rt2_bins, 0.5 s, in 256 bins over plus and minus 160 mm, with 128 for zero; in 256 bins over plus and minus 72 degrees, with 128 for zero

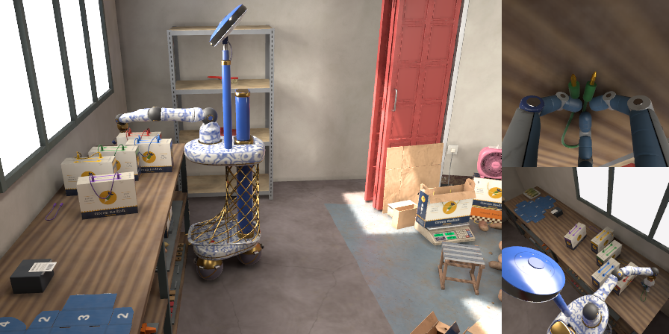R 625 -151 3, -13 -8 -99, 10 -99 7, 14, tips 0 -14 132, 13 8 132, -13 8 133. Base. Camera -55 2855 1039, -5 -93 -36, -100 6 -1

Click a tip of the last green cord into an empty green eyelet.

0 128 129 129 128 128 128 255 128 132 128 124 126 128 132 125 128 128 128 128
